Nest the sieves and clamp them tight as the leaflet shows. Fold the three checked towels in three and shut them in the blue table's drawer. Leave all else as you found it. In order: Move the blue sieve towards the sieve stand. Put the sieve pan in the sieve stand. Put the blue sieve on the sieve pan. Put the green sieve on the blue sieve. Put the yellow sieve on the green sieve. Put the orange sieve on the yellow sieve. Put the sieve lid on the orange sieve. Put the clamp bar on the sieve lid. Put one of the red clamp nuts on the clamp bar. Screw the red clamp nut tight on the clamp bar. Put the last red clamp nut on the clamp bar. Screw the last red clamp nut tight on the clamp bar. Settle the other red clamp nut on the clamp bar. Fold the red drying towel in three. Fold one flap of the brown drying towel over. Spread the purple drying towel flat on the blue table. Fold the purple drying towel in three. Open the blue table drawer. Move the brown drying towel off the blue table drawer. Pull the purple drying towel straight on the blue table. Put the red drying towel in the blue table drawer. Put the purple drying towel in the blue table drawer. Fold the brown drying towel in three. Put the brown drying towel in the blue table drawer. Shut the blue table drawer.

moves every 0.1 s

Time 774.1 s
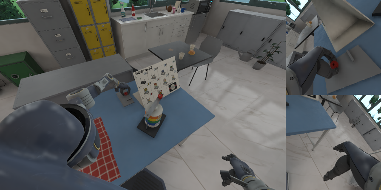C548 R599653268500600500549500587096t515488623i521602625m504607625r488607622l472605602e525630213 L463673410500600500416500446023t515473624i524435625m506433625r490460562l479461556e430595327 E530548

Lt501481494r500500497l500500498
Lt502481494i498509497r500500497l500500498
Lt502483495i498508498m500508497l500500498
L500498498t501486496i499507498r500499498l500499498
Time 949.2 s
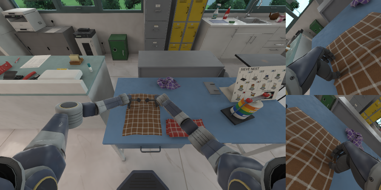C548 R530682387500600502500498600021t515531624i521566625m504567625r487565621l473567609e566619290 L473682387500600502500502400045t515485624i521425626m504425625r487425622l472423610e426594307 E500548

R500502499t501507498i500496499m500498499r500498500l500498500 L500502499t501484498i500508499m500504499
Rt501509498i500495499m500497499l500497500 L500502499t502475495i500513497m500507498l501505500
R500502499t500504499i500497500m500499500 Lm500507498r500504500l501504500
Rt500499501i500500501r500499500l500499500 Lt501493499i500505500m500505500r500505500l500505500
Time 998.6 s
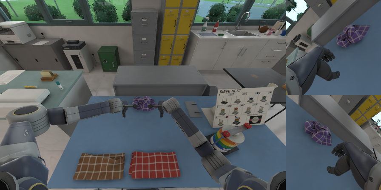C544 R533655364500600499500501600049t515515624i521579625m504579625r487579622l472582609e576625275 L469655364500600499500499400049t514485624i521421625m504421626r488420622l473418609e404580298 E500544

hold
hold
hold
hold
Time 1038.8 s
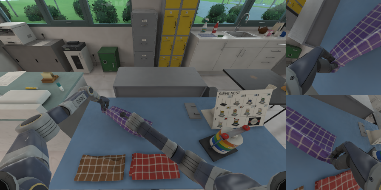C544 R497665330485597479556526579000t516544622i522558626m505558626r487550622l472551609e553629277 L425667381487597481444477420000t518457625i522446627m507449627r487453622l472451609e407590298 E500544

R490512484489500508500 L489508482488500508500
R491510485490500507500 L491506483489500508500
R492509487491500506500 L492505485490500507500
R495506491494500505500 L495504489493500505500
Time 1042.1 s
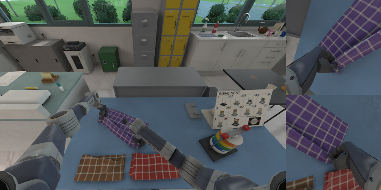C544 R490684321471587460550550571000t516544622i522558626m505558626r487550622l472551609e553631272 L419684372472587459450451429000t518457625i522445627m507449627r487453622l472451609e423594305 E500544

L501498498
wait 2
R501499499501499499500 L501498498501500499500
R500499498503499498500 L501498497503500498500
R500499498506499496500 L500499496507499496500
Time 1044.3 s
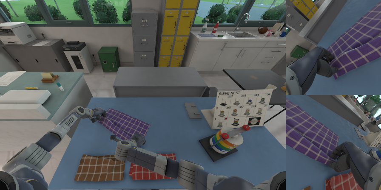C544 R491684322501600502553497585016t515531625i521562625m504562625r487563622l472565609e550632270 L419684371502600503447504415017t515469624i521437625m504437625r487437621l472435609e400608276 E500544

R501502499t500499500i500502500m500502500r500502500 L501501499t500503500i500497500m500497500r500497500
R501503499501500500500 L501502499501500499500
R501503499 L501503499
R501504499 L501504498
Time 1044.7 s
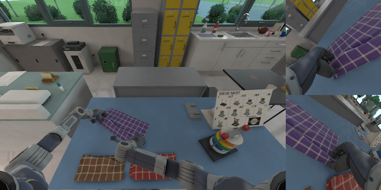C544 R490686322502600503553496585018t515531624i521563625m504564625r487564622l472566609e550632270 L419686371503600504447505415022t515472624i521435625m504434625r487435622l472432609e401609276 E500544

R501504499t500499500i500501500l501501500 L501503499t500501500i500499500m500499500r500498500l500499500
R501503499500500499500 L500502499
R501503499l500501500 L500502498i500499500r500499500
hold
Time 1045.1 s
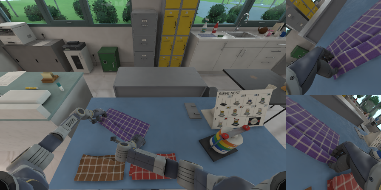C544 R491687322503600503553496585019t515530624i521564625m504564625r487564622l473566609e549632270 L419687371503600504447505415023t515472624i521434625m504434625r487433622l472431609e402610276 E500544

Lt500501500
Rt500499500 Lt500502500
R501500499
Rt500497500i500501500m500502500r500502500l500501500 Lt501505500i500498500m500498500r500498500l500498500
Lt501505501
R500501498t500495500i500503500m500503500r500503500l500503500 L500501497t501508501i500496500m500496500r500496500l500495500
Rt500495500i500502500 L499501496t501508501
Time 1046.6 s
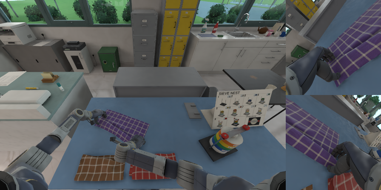C544 R490687321502600503553496585041t515517624i521573625m504573625r487573622l472576609e548632270 L417687370502600504447505415055t515491624i521421625m504421625r487420622l473418609e401610275 E500544

R500502497t500492500i500503500m500503500r500504500l500503500 L500502495t501508500i500495500m500495500r500496500l500495500e497498499
R500501497500500501500t500495500m500502500 L500502495r500497500e497498499
R500501497t501494500i500503500m500503500r500503500l501503500 L499501496500500500500t501507500i500496500m500495500r500495500l500496500e500501499
R500501498t501496500 L499501496i500497500
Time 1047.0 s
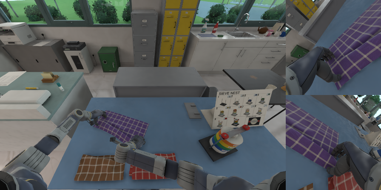C544 R489687320501600503553497585048t515513624i521576625m504576625r487577622l472579609e549632270 L416687369502600503447504415065t515496624i521416625m504416625r487416622l472413609e400609274 E500544

Rt501496500i500504500m500503500r500503500l500503500 L499501496500500500500t500506500i500495500m500495500r500495500
R500501498 L499501496t500504500l500497499
Rt501496500i500503500m500503500r500504500l500503500 L499501496t500505500i500495500m500495500r500496500l500495498
R500501498t500497500i500502500 L499501496t500503500
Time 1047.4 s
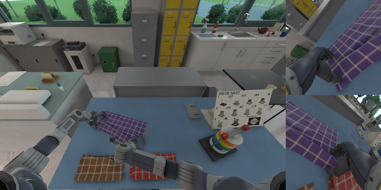C544 R489687320501600503553497585054t515510624i521579625m504579625r487580622l472582609e549632270 L416687368502600503447504415075t515501624i521411625m504411625r487410622l472409608e399610273 E500544

R500501498t500496500i500503500m500503500r501503500l500503500 L499501495t500504500i500496500m500496500r500495500l500496498
R500501498t500497500 L499501495l500498499
R500501498t500497500i500503500m500503500r500503500l500503500 L499501496t500504500i500496500m500496500r500496500l500497499
R500501498r500502500
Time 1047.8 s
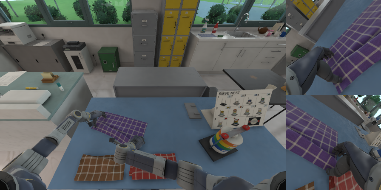C544 R489687320501600503553497585060t515508624i521583625m504583625r488584622l472586609e548632270 L415687367502600503447504415084t515504624i521405626m504405625r487405622l472404606e399610272 E500544

Rm500502500 L500501496r500498500l500498499
Ri500501500 Li500499500
Rt501499501 L500502497500500500500
R501501498500500500500
Lt500500499
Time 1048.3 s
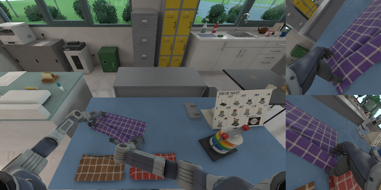C544 R489687319501600503553497585061t515508625i521584625m504584625r488584622l472587609e548632270 L415687366502600503447503415086t515505624i521404625m504404625r487403622l472403606e399610272 E500544

Rt500499500 Lt500499500
Rt500499500
Lt500499500
R501500499t500502500i500498500m500499500r500494500l500494500 L501500498t500498500
R501499499t500507500i500495500m500498500 L501498498500500500500
R501495499499500500500t500501500i500501500m500501500r500502500l500502500 L501494499
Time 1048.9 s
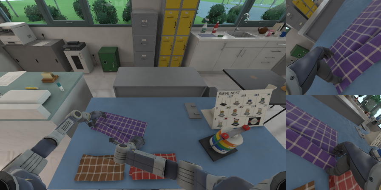C544 R489687319501600502553497585057t515510625i521582625m504583625r488580622l472581610e549632270 L415687366502600502447503415085t515504624i521404625m504404625r487403622l472403606e399610271 E500544

R501491500i500502500m500501500l500505500 L502491500499500501500t501497501i500501500r501500500l500500501
R502490500499500501500r500504500 L502489499t500498501
R502490500t500500499i500499500m500499500r499500500l500500499 L502490499499500501500t500497500i500503500m500502500r500503500
R501493500499499501500t500501500r500499500l500499500 L501492498499499500500t500494500l500502501
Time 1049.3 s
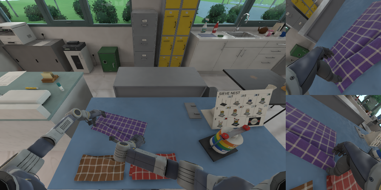C544 R489684319500600501553499585059t515510625i521584625m504584625r488584622l472586610e549632270 L415684366501600501447501415082t515502625i521405626m504404625r488404622l472404607e397608271 E500544

R500495501500498500500t500502500i500498500m500497500r500498500l500498500 L501494498500498500500t500498500i500503500m500503500l500503501
R500498501500497500500t500505500i500497500m500499500 L500497498500497500500t500495500i500503500r500503500
R500499500500497500500t500502500m500497500r500497500l500497500 L499499498500497500500t500485500i499509500m500505500r500506500l500504502
R500499500500497500500t500506500i500496500 L500499498500497500500t500496500i500504500m500505500r500505500
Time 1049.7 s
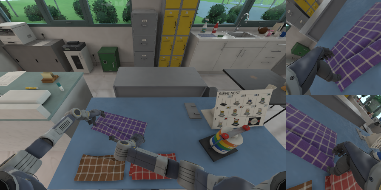C544 R489682320500600500550500587052t515514624i521580625m504582625r487582622l472583609e550632270 L415682365501600501451501413068t515493625i521411626m504408625r487409622l472408608e396607270 E500544

R500499501500497500500t500501500i500498500m500497500r500497500l500498500 L500499497500497501500t500498500i500502500m500502500r500506500l500505501
R500499501500497500500t500505500i500497500 L500498497500497501500t501487499i500508500m500506500
R499499500500497500500t499500500m500497500r500497500l500498500 L500498498500497500500t500497500i500505500r500505500l500505500
R499500500500497501500t500504500i500497500m500499500r500498500 L500499498500497500500m500505500r500504500e498498499
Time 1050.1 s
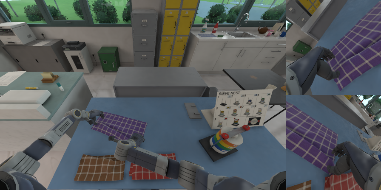C544 R488682320500600500546500589045t515517624i521577625m504579625r488579622l472581609e550632270 L414682365500600500455500411051t516483624i521419626m504415625r487415622l472414609e395607269 E500544

R500500501500497501500t500501500m500497500r500497500l500498500e503499503 L500499497500497500500t499499500i500502500m500501500r500506500l500505500e497498499
R501499501500497500500t500504500i500498500m500499500l500498500 L500498497500497500500t500487498i500506499m500502499e498498498
R500499501501497500500t500501500m500497500r500497500l500498500 L500499498500497500500t500497500i500505500m500505500r500505500l500505500e499499498
R500500500500497500500t500504500i500497500m500499500l500498500 L500499498500497500500t500501500i500504500r500504500
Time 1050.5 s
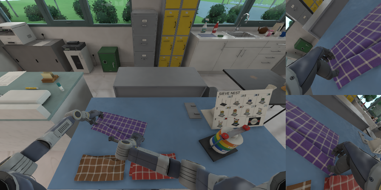C544 R488682321500600500541500591040t515520625i521575625m504576625r488576622l472578609e551632270 L414682364500600500459500409042t515478624i521423625m504419625r487422622l472420609e394607268 E500544

R500499500500497500500t500501500i500498500m500497500r500498500l500497500 L500499497500497500500t500501500i500504500m500504500r500505500l500505500
R500499501500497500500t500503500i500498500m500499500 L499499497500497500500t500498500i500504500m500505500r500504500
R500500501500497500500t500508498i500496499m500497499r500498500l500497500 L500499497500497500500t500497500i500505500m500505500r500505500l500505500
R500500501500497500500t500501500i500499500m500499500 L501500498500497500500t500497500m500505500
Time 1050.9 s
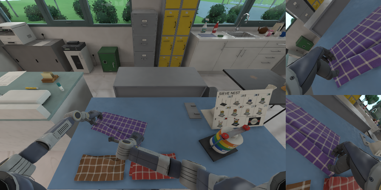C544 R487682322500600500537500593033t515524624i521571625m504574625r488573622l472575609e552632270 L413682363501600500463500407037t515479624i521428625m504425625r487427622l472425609e393607266 E500544

R500501500500497500500t500498500m500498500 L500501498t500497500m500505500r500503500l500503500
R500504499r500499500 L500503498501499500500t500499500i500501500m500501500
R501506499 L500505498501499500500t501489498i500506499m500502499
R501506499 L501506499500499500500t500498500i500501500m500501500
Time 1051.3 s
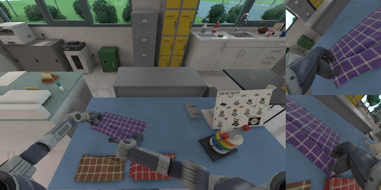C544 R487684322500600499535500594034t515523624i521571625m504572625r488572622l472574609e552632270 L413684363501600501465501406029t515474624i521432625m504429625r487430622l472428609e394608266 E500544

R501506500 L501506499t500491498i500505499m500504500
R501506500 L501506499t499505501i500497501m500501501
R501505499 L501504499
R501504499 L501503499
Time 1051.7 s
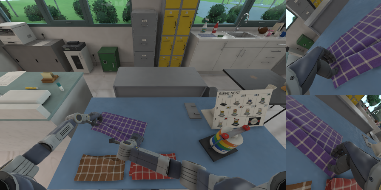C544 R487686322500600499535500594034t515523624i521572625m504572625r488572622l472574609e552632270 L413686363501600500466501406025t515472624i521433625m504431625r487430622l472428609e395609266 E500544

R501503499 L501502499i500499500
R500502499 L502502499
R500502499 L501502499
R501502499 L501502499
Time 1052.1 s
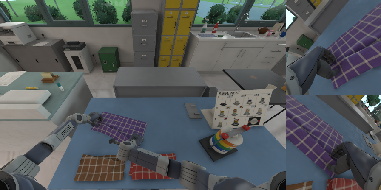C544 R487687322500600500535500594034t515523624i521572625m504572625r488572622l472574609e552632270 L413687363501600501466501406030t514475624i521431626m504431625r487430622l472428609e396609267 E500544

L501503499
R501503499 Lt501500501
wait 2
Lt502500500
Rt500497501i500502501m500502501r500502500l500502500 Lt502503500i500498500m500497500r500497500l500498500
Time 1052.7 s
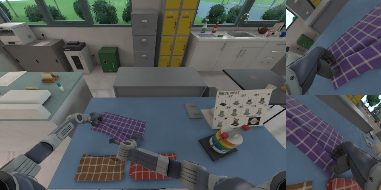C544 R487688323500600500535500594034t515522624i521571625m504572625r488572622l472574609e551632270 L413687364501600501466501406030t514476625i521431626m504431626r487430622l472428609e396609268 E500544

R501503500 L501503499
R502503501t500494500i500505500m500504500r500504500l500503500 Lt502505500i500497500m500497500r500497500l500497500
R502503501t500494500m500505500 L501503499t502506500i500497500m500497500r500497500l500496500
R502503501500500500500i500505500l501502500 L501503500t502507500i500497500r500497500
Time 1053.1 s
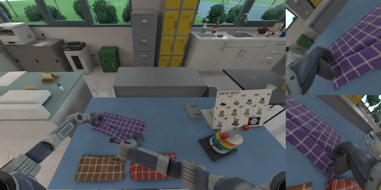C544 R487687323500600500535500594042t515518624i521575625m504575625r488576622l472577609e552632270 L413687364501600501466501406036t515478624i521427626m504427625r487426622l472424609e396609268 E500544

R502503501t500494500i500506500m500505500r500502500l501503500 Lt502510500i500496500m500496500r500496500l501496500
Rt500493500i500507500m500507500r500504500l500504500 L502502499t502510501i500496500m500496500
R502503500t501493500i500507500 Lt502511501i500495500m500494500r500496500l500496500
R503502501t501492500i500507500m500506500r500504500l500504500 L502502499t501511501i500496500m500495500r500496500l500496500
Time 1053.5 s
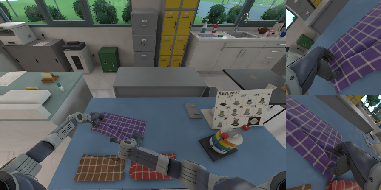C544 R487687324500600500535500594055t515512624i521582625m504581625r488580622l472581609e552632270 L413687364501600501466501406050t516486624i521422626m504421625r487421622l472419609e396609268 E500544

R503502501m500505501 Lt501511500i500496500m500496500r500496500l500496500
R502502501t500494500i500505500m499506501r500504500l500504500 L501503499t501510500i500496500m500497500r500496500l500496500
R502502501t500496500 L501503499t501508499i500496500m500497500r500496500l500496500
R502502501t500496500i500503500m500506500r500504500l500503500 L501502499t500508499i500495500m500495500r500495500l500495500
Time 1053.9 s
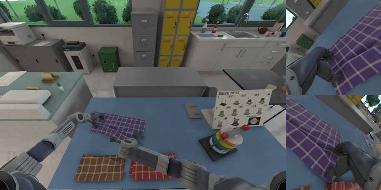C544 R488687325500600500535500594066t515506624i521587625m503586625r487584622l472586609e552632271 L414687365501600500466501406063t516495624i521417626m504417625r487416622l472413609e396609269 E500544

R502502502i500499500 L501502499i500496500r500496500
R502502502t500496500i500501500m500506500r500504500 L501502500t500507500i500495500m500493500r500495500l500497499
R503502501t500498500m500505501l500502500 Lm500492500l500498499
R503502501t501497500i500503500m500506501r500503500l500504499 Lt500506500i500495500m501491500r500495500l500496498
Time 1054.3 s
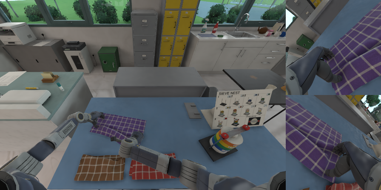C544 R488688326500600500535500594070t515504624i521587625m504589625r487588622l472589609e552632271 L414687365501600500466501406075t516500624i521411626m504410625r487411622l473412610e397609269 E500544

R503502501i500503500r500502500 L500502499m501493500
R502502502t500495500i500505500m500507501r500504500l500503499 L501502500t499506500i500496500m500492500r500496500l499493498
R502502502i500503500r500503500 Li500497500
R502502502t500495500i500503500m500508500r500504500l500503499 Lt499506499i500496500m500493500r500496500l499493497
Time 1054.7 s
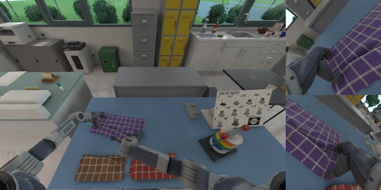C544 R488687327500600501535499594079t515499624i521592625m504593625r487592622l472593608e552632271 L414687366501600500466501406086t515505624i521406626m504402625r487406622l472407608e397609270 E500544

R503503502 L501502499
Rt500496500i500503500m500508500r500503500l500503499 L501502500t499506499i500495500m500494500r500495500l500494497
R503502501 Lm500495499
R503502502t500495499i500504500m500508500r500504500l500503499 L501502500t500506499i500496500m500492499r500495500l499494497
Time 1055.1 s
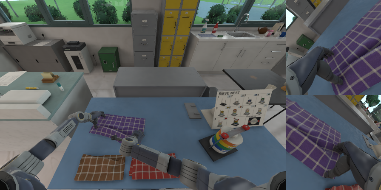C544 R489688328500600501535499594086t515496624i521595625m504598625r487595622l472596607e552632271 L414688366501600501466501406096t515510624i521401626m504397625r487401622l473404607e397609270 E500544

R503502502 Lt500504499l499494497
R502502502t500495499i500503500m500507500r500504500l500503498 L501501500t500504498i500496499m499495500r500496500l499494497
R502502502i500502500 Lt500503499i500496499l499494497
R502502502t501497500i500503500m500505500r500503500l500503498 L501501500t500504498i500494498m499496500r500496500l499494497
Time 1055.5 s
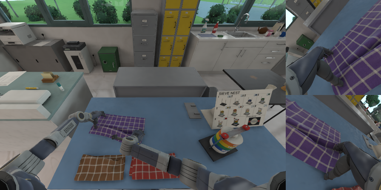C544 R489688329500600501534499594096t515490623i521599625m504605625r487600622l472599605e552632272 L414688367501600501466501406096t515514622i521396625m504392625r487396622l472399604e397609271 E500544

R503502502t500501501l501501500
Rm500501500 Lt500501499i500499499m500498500
Rm500499500 L501500500t500499501m500500501
R502501500t500501500l500501500 Lt500497502i500499500m501501501
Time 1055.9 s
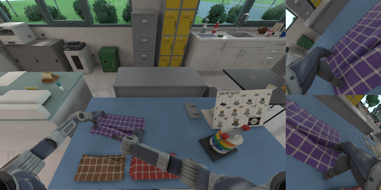C544 R489688329500600501534499594096t515491624i521601625m504606625r487601622l473600605e552632272 L415688367501600501466501406096t515515622i521397625m504390625r487393622l472396602e398609271 E500544

Rt500501500m500497501 L501500499m501502501
Lt500497501
Rm499496501 Lt500497501m500503501
Rm499496501l499502499 Lt500497501
Rm499495501 Lt500497501m500504500
Rm500495501
Rm500495501 Lm500504500
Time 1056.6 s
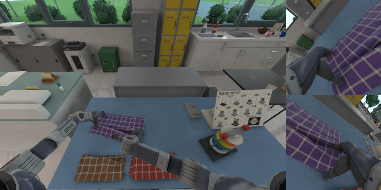C544 R489688330501600501534499594094t515492624i521601625m504602625r487601622l472600605e552632272 L415688367501600501466501406096t515513623i521394624m504394625r487393622l472396602e397609271 E500544

Rm500495501
hold
Rm500495500 Lt501497501
hold
hold
Lm500502501
Rm500498501
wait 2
Rm500499501 Lt500498500m501501501
hold
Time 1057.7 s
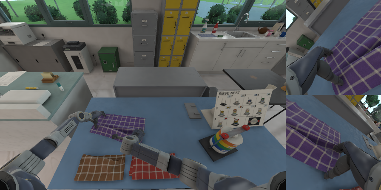C544 R489688330501600501535499594093t515492624i521601625m504600625r487601622l472600605e552632272 L414688367501600501466501406096t515511623i521394624m504394626r487393622l472396602e397609271 E500544

hold
Lm500501500
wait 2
Rm500500501 Lt500498500
hold
Lt500498500
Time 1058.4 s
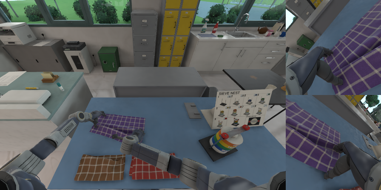C544 R489687330501600501535499594093t515492624i521601625m504600626r487601622l472600605e552632272 L415688367501600501466501406096t515510623i521394624m504394625r487393622l472396602e398609271 E500544

Rm501500500 Lt500498500
hold
R501500499m501501500 L501499499
R501497499 L501497499t500499501
R501493499 L501494499t500500501
R501489499l500501500 L501490498t500503501i500501501e494493500
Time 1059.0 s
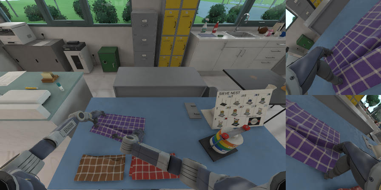C544 R490686329500600500535500594094t515492624i521601625m505601626r487601622l472600605e553632271 L415687367501600501466501406096t515508623i521394624m504395626r487393622l472396602e397609270 E500544

R501486499500499501500m499499499 L500488497t500503500i500501500
R502487499500498500500t500503501i500499501m499501500r500495500l500497502 L500490496500499501500t500500501i500503501m500502500r500503500l500502501
R502489499500498500500t500508502i500496501m499499500r500499500l500499500 L500494494500498500500
R502491500500497500500t500502500i500498500r500498500l500498501 L500496493500498500500t500496501i500502500m500504500r500504500l500502501
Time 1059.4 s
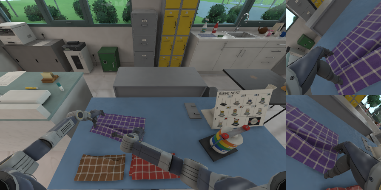C544 R490681329500600500533500595090t515496625i521600626m504602626r487598622l472598606e553632271 L414683366500600501467501406096t515509624i521399626m504396626r487396622l472398603e394606268 E500544

R502492500500496500500t500510501i500495501m500496500 L500498492500498500500t500496501i500499500m500499500r500504500l501502501
R502493499500496500500t500498499i500500499m500498500l499500500 L499499491500498500500t500487502i500502500m500502500r500504500l501503502
R502493499500496500500t500499500i500499500m501500500r500497500 L499499490500497500500t500496500i500499499m500504500r500504500l500501500
R502493499500496500500t500507500i500497500m500498500r500496500l500499501 L499499491500497500500t500498500i500505499m500509500r500504500l500505503
